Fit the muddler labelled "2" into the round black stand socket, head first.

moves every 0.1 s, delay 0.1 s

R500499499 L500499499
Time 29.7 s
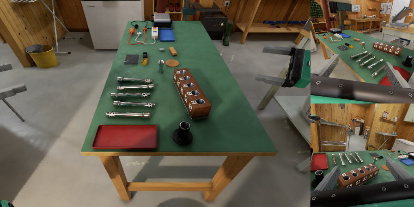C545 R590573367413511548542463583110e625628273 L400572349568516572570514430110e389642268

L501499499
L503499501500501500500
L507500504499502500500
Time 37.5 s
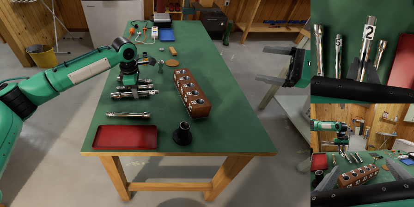C545 R589573367413511548542463583110e625628272 L483620381517598502499502400019e400583330

L534458474502498471500
L536463472501498470500
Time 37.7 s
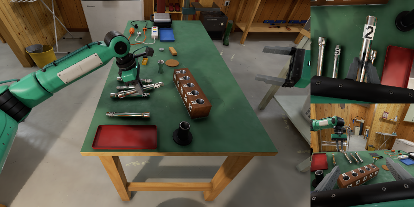C545 R589573367413511548542463583110e625628273 L490610377536593505502504400019e396584327

L537466471501499469500
L538471470501499469500e492526486
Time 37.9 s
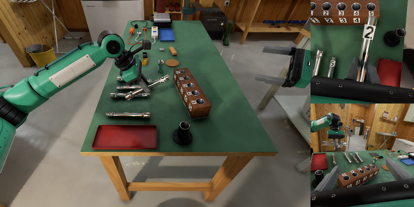C545 R589573367413511548542463583110e625628273 L497603371555583507505505400019e393588325

L538474469501499469500e494529485
L537478469501499469500
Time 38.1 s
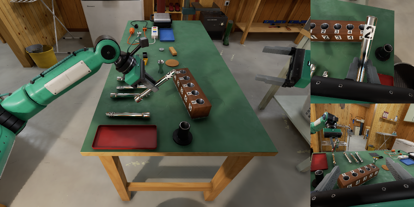C545 R589573367413511548542463583110e625628273 L505597365572569508507505400019e391593322

L536481470501499469500
L535485470500499469500
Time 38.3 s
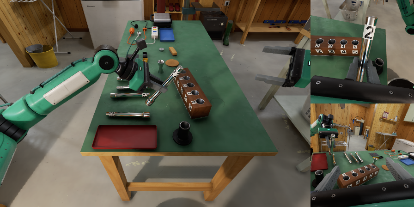C545 R589573367413511548542463583110e625628273 L513593359585552509508504400019e391599319

L535488469500500469500
L534493468501500471500
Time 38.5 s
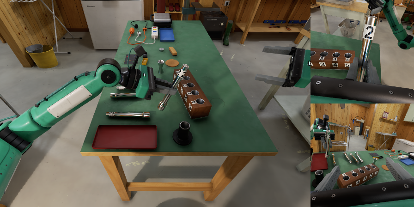C545 R589573367413511548542463583110e625628273 L521590353594532510510502401019e392608315

L532499469501499474500
L525508475500500482500
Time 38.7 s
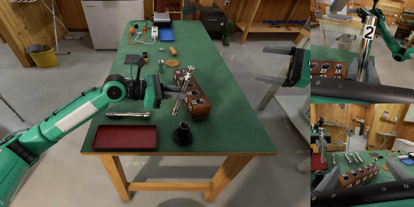C545 R589573367413511548542463583110e625628273 L528589347599513511511501401019e396618310

L517514483500500491500
L507511492500500497500
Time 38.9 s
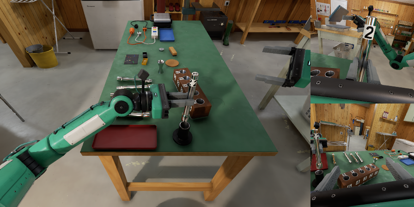C545 R589573367413511548542463583110e625628273 L532591343599502511511500401019e400627305

L502504496
hold
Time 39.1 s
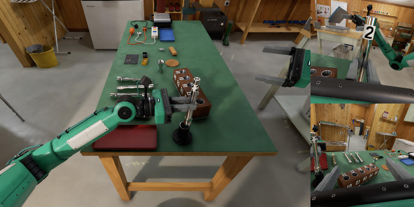C545 R589573367413511548542463583110e625628273 L534593342599500511511500401019e402630303

hold
L496503501
L493508502
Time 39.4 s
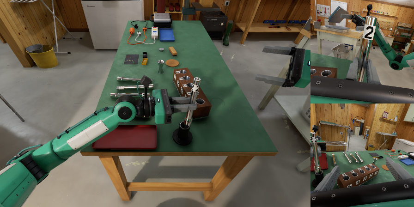C545 R589573367413511548542463583110e625628273 L534593342599500511511500401019e402630303

L493511501
L497511499
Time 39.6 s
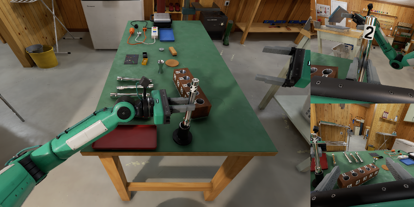C545 R589573367413511548542463583110e625628273 L533595342599501511511500401019e400630302

L499512499
L500513499
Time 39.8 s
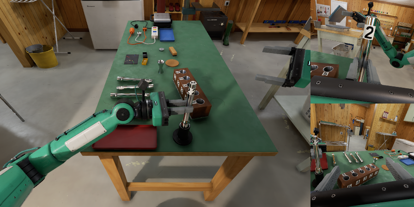C545 R589573367413511548542463583110e625628273 L532598342599500511511500401019e400631300

L500517499
L500520499
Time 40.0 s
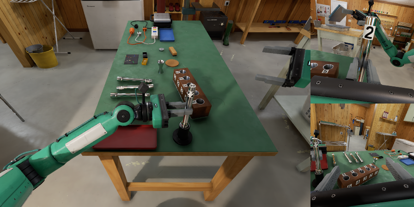C545 R589573367413511548542463583110e625628273 L532601342599500511511500401019e400632299

L499521499
L499521499
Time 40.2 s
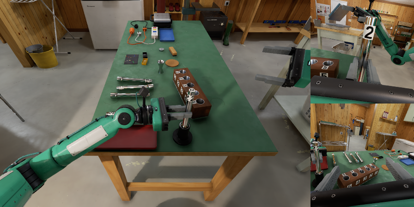C545 R589573367413511548542463583110e625628273 L532605343599500511511500401019e400634297

L500517499
L500513498
